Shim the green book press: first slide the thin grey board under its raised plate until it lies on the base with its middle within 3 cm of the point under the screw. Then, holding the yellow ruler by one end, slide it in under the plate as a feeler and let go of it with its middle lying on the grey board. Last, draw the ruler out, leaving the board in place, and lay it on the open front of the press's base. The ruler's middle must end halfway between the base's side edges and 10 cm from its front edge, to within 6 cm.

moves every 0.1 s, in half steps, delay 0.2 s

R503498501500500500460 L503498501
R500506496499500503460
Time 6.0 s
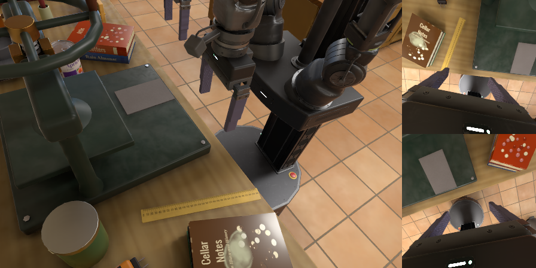C550 R494610445500600500458500591110e551528506 L522602352500600500457500591110e600528385

R498516486497498508460
R494532468491496515460
R488550450488494523460
R485564439487494528464
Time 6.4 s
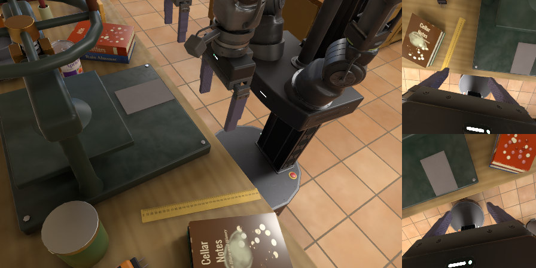C550 R494612442496600498457500590094e551528506 L522602352500600500457500590110e600528385

R483570433484492532500
R482570431482492532500
R483570429482492532500
R484566437483494530500
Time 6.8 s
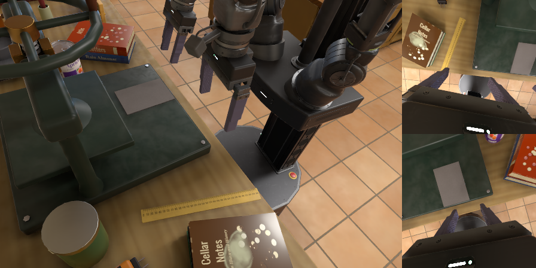C550 R490627428476596487452499588058e550528502 L522602352500600500457500590110e600528385

R488558446484494523500
R492548464489494514500
R494538483494498507500
R495524494497500503500
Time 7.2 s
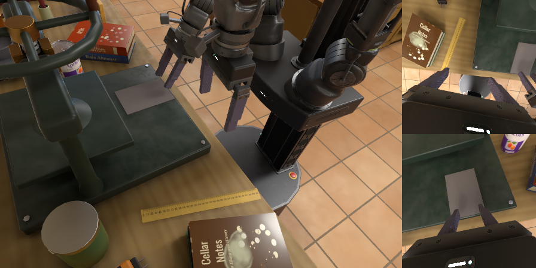C550 R487641415460588476448500585054e548529491 L522602352500600500457500591110e600528385

R497514497
R498510501
hold
R498510501500500500500 L498500501
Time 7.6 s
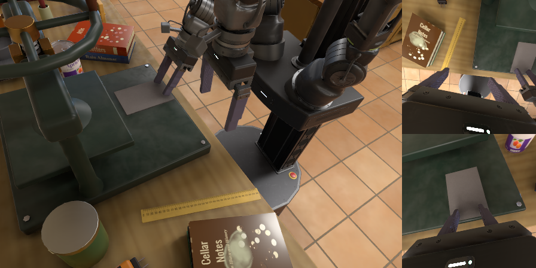C550 R486645414457587474448500585054e547529486 L523601352500600500457500591110e600528385

hold
hold
Re504500485
Re515498475
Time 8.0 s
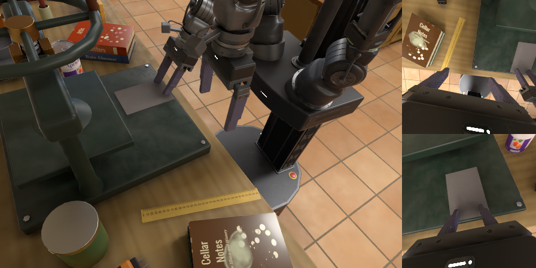C550 R486645413457586474448500585054e547529485 L522602352500600500457500590110e600528385

Re521498473
Re521500473
Re520500471
R497510499 L504502498500500500460
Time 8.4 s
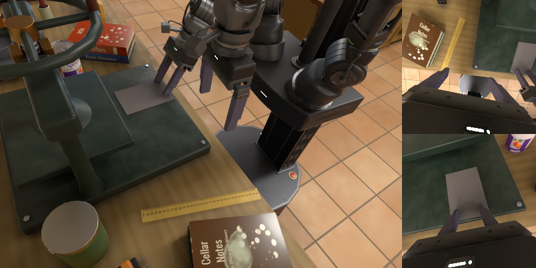C550 R486645413457586473447500585054e550529483 L522602352500600500457500590110e600528385

R491510489501500502500e504506470 L512512492499502503460
R478510475499500503500e498510461 L521528484499504503460
R462508456497500503500 L536546473499506503500
R451508441496500506500 L549564462498508505460
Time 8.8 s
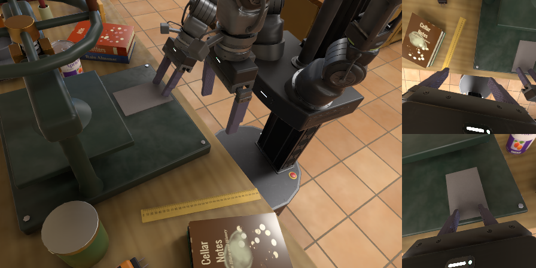C550 R484645411457586473447500585054e553529479 L524604351499600500458500591109e601528385

R444506431495500509500 L557572456497510508460
R443506429495500509500 L559574455497510508465
R442506430495500509500 L560576457496510506500
R442504432495500509500 L560576457496510506500
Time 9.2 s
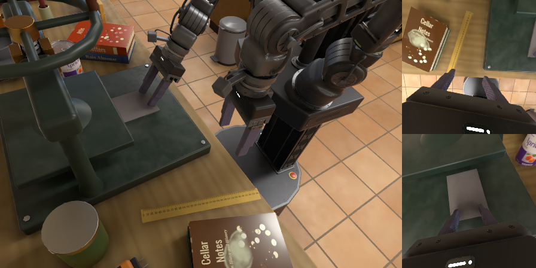C550 R474645398452583471447500585054e549533469 L535618342495600498465500594074e610528381

R446504439493500510500 L558574458498510505500
R454504453492500512500 L555572462498510505500
R468502473490500516500 L544572471498508505500
R488502488488500521500 L530568480498504505500
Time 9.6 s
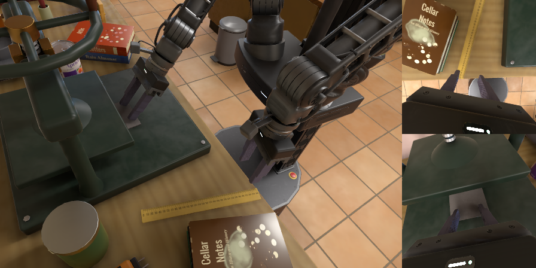C550 R462644384447578467448500585054e544541458 L548635333490599497472500596052e617529377

R508504503485500525500 L517560490
R524502513484500527500 L507552497
R524502518482502528500 L501542502
R518502516482502528500 L499532503
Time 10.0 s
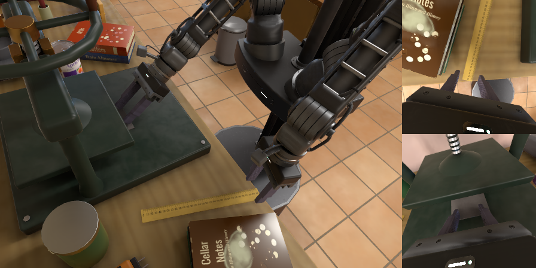C550 R461644381435565460447500585054e560546443 L554650329487599497475500597052e612530376

R510502513488500521500e583600451 L499520503
R503496507491500515500e549570473 L501510502
R502498504495500509500e521536488 L500502504500502500500
hold
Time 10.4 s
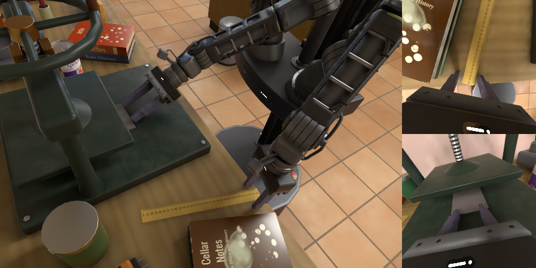C550 R464644384425547453447500585054e586568427 L554657328487599497474500597052e606531375

hold
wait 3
R502496504
hold
R500498504
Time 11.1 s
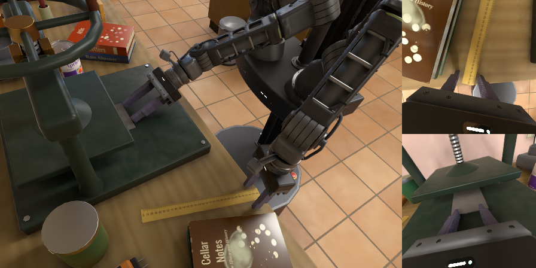C550 R464644384424545453447500585054e589572426 L554657328487599497475500597052e606531375

hold
hold
R498498501 L500502504500500500460
R495500498 L500502504500500500460
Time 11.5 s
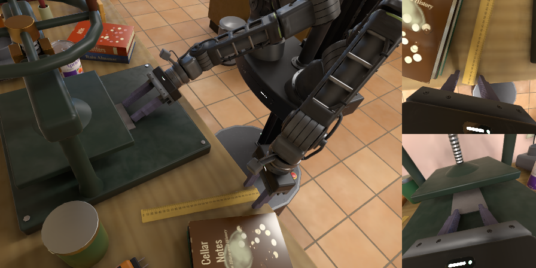C550 R464644384424545453447500585054e589572426 L554657328487599497475500597052e606531375

R491500495 L500502504500500500460
R486500493
R480500489
R476500487
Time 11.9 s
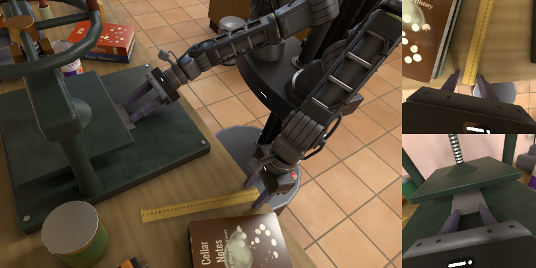C550 R463644383424545453447500585054e588572426 L554657328488599497475500597052e605531375

R474500486
R470500483
R468498484 L500502504500500500460
R468498484 L500498504500500500461
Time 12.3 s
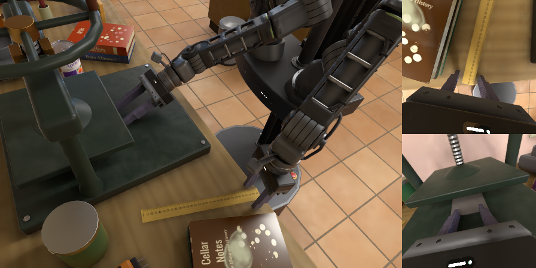C550 R458644380424545453447500585054e582572425 L554657328488599497475500597049e605531375

R471498485 L501486502
R475498485e478510495 L501468502
R481500491 L501446502
R487500495 L501434502
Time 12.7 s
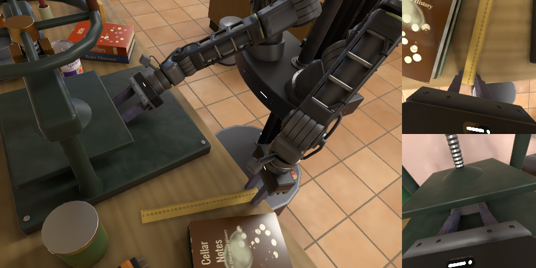C550 R451644376424545453447500585054e575572424 L553656329488599497475500597033e606531375

L502444504
L502462504500500500500
L501480502
hold
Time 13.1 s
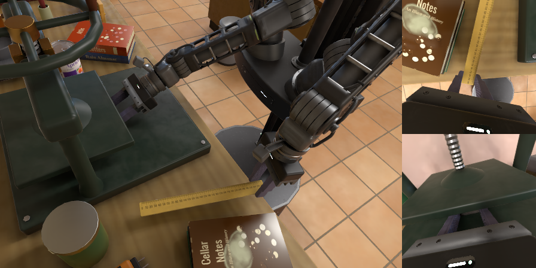C550 R448644374424545453447500585054e572574424 L554644329488599497475500597033e616530376

hold
hold
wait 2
L501498506
hold
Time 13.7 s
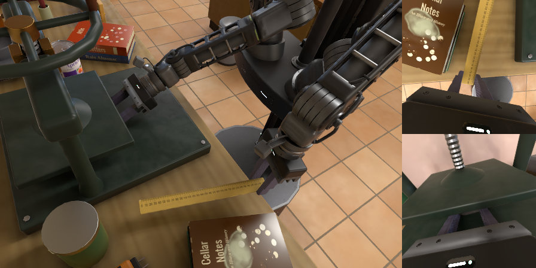C550 R448644374424545453447500585054e572574424 L554642329488599497475500597033e618530376

L502496504
hold
hold
R509496509
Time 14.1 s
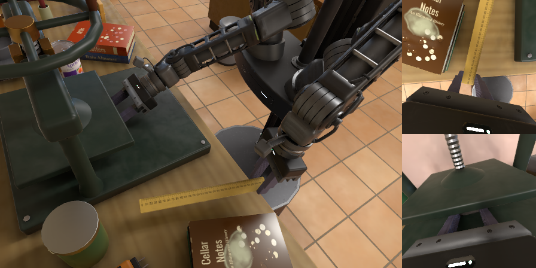C550 R448644374424545453447500585054e572574424 L554642329488599497475500597033e619530376

R518492520 L498498505
R524486544501500497500 L492498517498498501500
R525482568504502494500 L484498532498494501500
R519480586505500491500 L468496554500490500500
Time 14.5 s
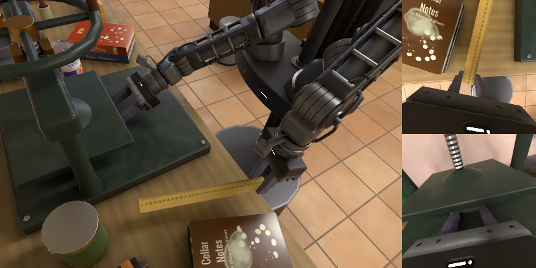C550 R451643377424545453447500585054e574573424 L553642329488599497475500597033e619530376

R512478598507500490500e491434537 L454496576501488502500
R509478606507500490500e487434543 L444496589500486500500
R509478606506500489500e479430551 L444496594500484500500
R509478606506500489500 L442496595501482502500
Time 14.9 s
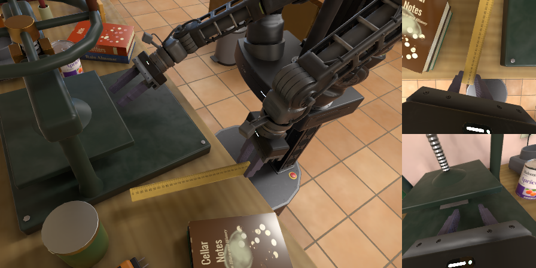C550 R454639396427551455447500585054e575560430 L545641342488599495467500594033e618529377

R507478607507500490500 L442496595501482502500
R507478607507500490500 L441496593501484502500e449494537
R506478605508502488500 L438496590501486502500
R507478602506502489500e483446583 L432496582501488502500
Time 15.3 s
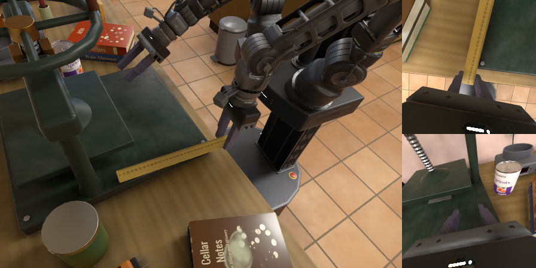C550 R456634419431559457447500585054e571545443 L532641363489599493455501589033e610528381

R508480593505500491500e489458573 L422498571501492502500
R507486567506500493500e493470556 L413500560501496502500
R502490543 L407500551
R501494522 L402500545
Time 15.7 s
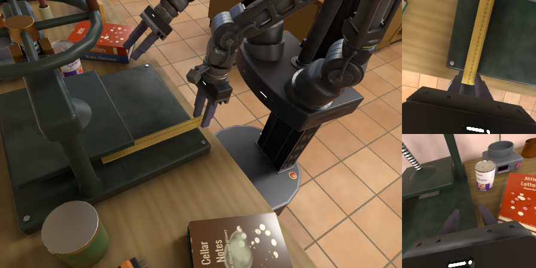C550 R457630439436565460447500585054e567533460 L515641379489599493448501585033e596528392

R502496508502500499500 L403500542
L404500535501500502500
L406500521
L411504499
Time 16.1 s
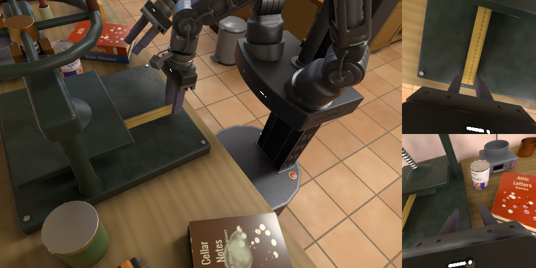C550 R457629443437567461447500585054e566531465 L493641390489599493447501585033e578534400

L418506480
L424508469
L433510469
L453512475
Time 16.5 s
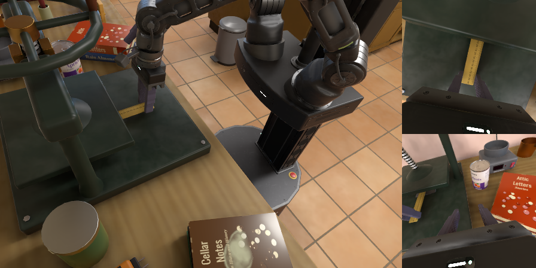C550 R457629443437567461447500585054e567531465 L474643389490599493447500585033e563546402

L474512486
L489508494
L499506498
hold
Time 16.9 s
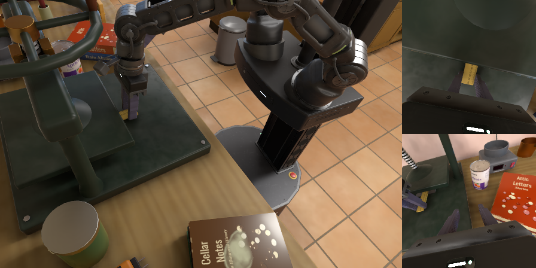C550 R457629443437567461447500585054e567531465 L465645384489599493447500585033e554556400

hold
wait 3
R504498498 L503500497
hold
hold
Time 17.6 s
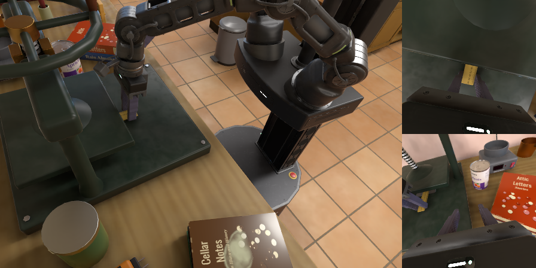C550 R457629443437567461447500585054e567531465 L465646384488599493448500585033e554556400

hold
L503500501500500500529
hold
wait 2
L502498499
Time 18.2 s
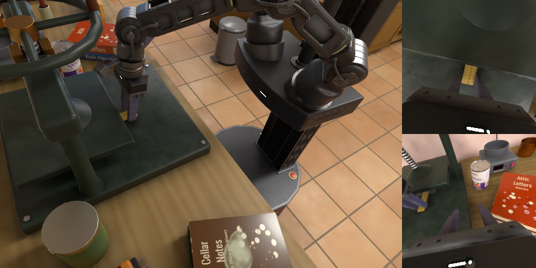C550 R458629443437567461447500585054e567531465 L465646384488599493448500585033e554556400

hold
hold
L503498501
hold
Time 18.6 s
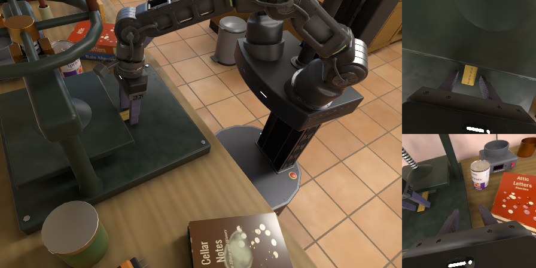C550 R458629443437567461447500585054e567531465 L465646384489599493448500585062e554556400

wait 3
L503498501500500500460
L503498501500500500460
L502498499500500500460
hold
L503500501500500500460
L503498501500500500460
L503498501500500500460
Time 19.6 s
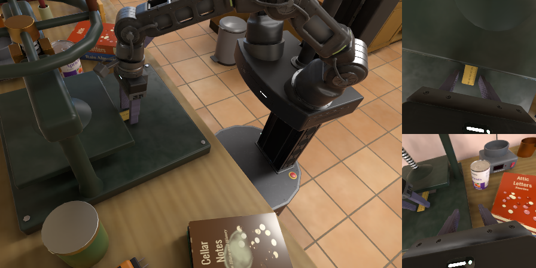C550 R458629443437567461447500585054e567531465 L465646384489599493448500585052e554556400

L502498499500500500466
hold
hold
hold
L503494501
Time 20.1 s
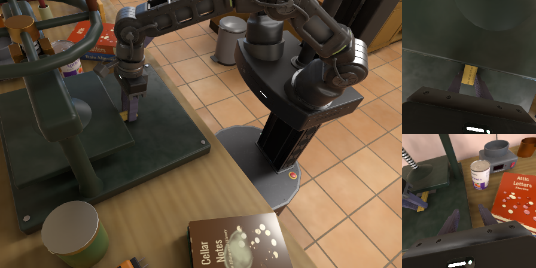C550 R458629443437567461447500585054e567531465 L465646384489599493448500585033e554557400

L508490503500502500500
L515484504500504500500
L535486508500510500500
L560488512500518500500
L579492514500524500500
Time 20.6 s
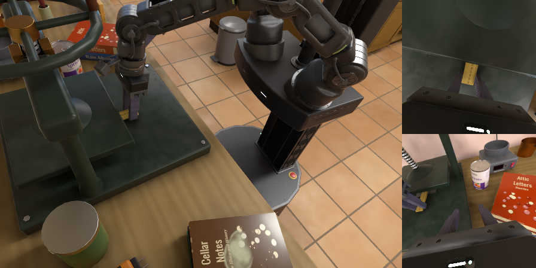C550 R457629443437567461447500585054e567531465 L466645384489599493449500586033e555555400

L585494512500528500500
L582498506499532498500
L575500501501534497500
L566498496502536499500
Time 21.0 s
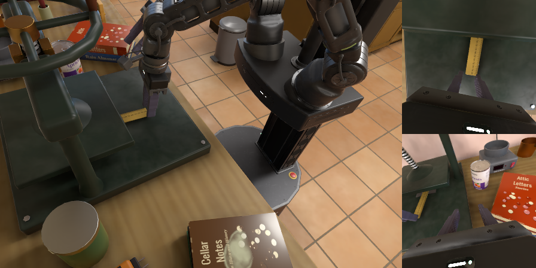C550 R458629443437567461447500585054e567531465 L481643387487599495464500593034e568542398

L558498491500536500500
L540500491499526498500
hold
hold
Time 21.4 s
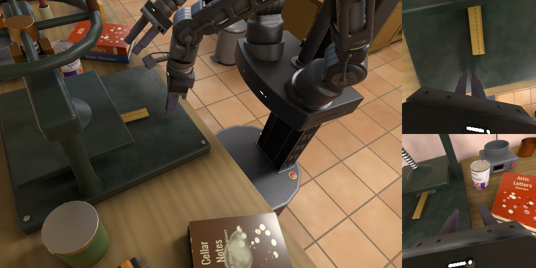C550 R458629443437567461447500585054e567531465 L496643386486599499491500600009e579535392

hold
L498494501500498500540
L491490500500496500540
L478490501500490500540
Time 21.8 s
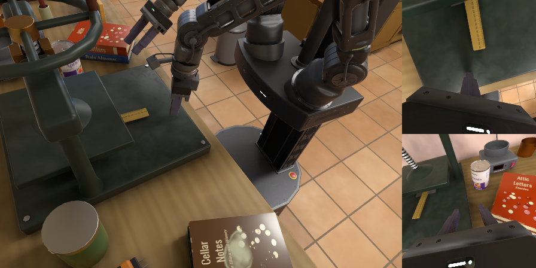C550 R457629443437567461447500585054e567531465 L498643385487599499496500600000e580534391

L468492502500482500540
L459496501500478500540
L454498501500478500540
L453498499500478500532
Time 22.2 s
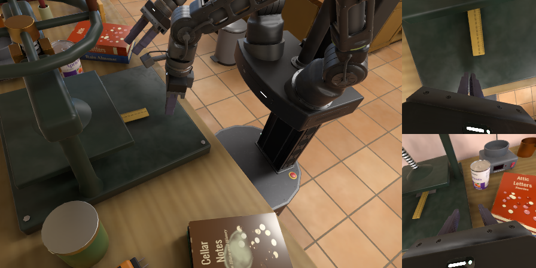C550 R458629443437567461447500585054e567531465 L493641385487599498488500599011e577536393

L455498498499476503500
L455500498499476503500
L456500500500478500500
L461504500500480500500
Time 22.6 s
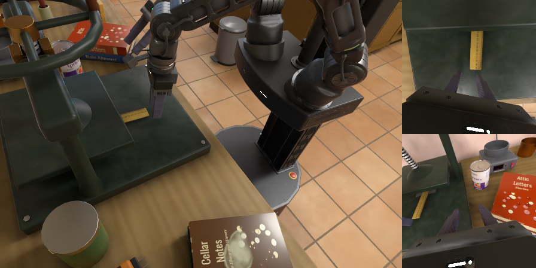C550 R458629443437567461447500585054e567531465 L482641385488599496471500596047e569541396

L470510501501484502500
L483516501501492502500
L494520501
L498516501498498501500
